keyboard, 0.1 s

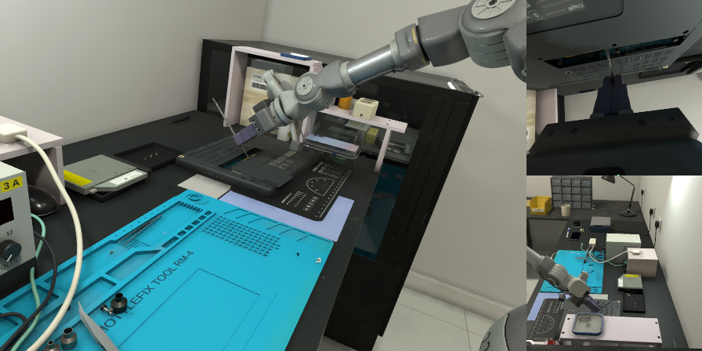R -12 277 844, -64 69 34, -47 0 -88, 5. Camera 349, 6 40 91, 99 -16 0

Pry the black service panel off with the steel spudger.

> r2 s1 x5
